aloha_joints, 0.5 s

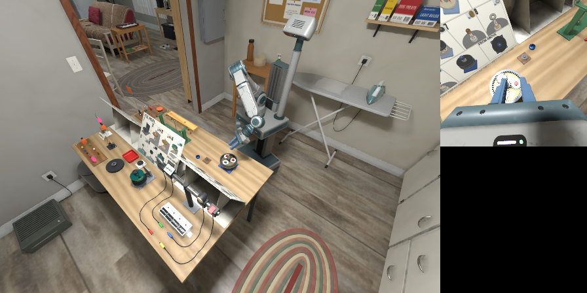R joints -3 38 59 110 96 -73 121, 519 287 982, 63 -24 -73, -34 -94 2, 27. Torso joints 484. Base. Camera 1014 924 1811, -38 -58 -72, -84 55 -1
[-0.047, 0.665, 1.036, 1.925, 1.673, -1.270, 2.112, 0.24, 0.484, 0.000, 0.000, 0.000]

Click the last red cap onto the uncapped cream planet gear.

[0.488, 0.507, 1.274, 2.010, 1.874, -1.010, 1.605, 0.24, 0.483, 0.000, 0.000, 0.000]
